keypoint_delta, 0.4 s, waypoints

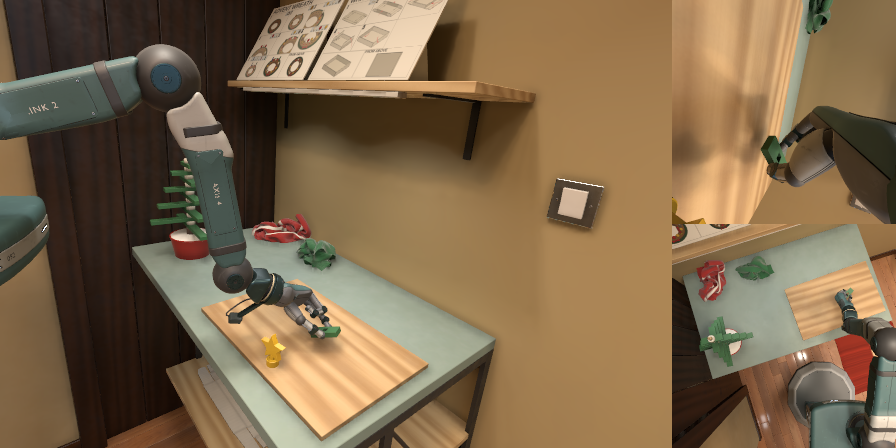R 9 464 695, 73 62 -30, 38 0 93, 11, tips 15 27 124, 16 63 126, 6 44 65. Base. Camera 520, 2 30 95, 100 -8 0

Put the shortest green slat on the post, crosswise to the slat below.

R479538512520487519509486499t501511497i502489497m500501498 B500500500
